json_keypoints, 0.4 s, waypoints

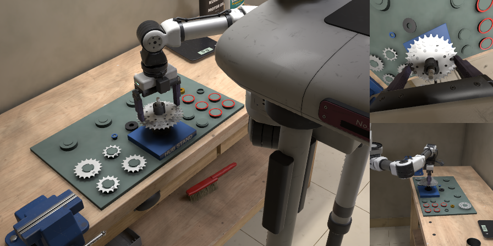R 623 0 121, 0 1 -100, -18 -98 -1, 109. Base. Camera -149 628 840, 57 -54 -62, -71 -70 -6
{"arm": {"points": [623.3, -0.8, 240.6, 634.5, 63.5, 121.2, 611.8, -63.1, 120.1]}, "base": [0.0, 0.0, 0.000]}

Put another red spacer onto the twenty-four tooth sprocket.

{"arm": {"points": [623.4, -9.3, 298.8, 634.6, 55.1, 179.3, 611.9, -71.6, 178.3]}}
